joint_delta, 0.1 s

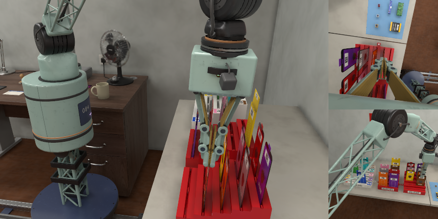R joints 40 49 72 -2 61 51, 743 -606 190, -4 0 -100, -100 -1 4, 0. Torso joints 163. Base. Camera 731 -1137 535, -16 90 -40, 99 17 0

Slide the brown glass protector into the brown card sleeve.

R500493495501511501500 B500500500
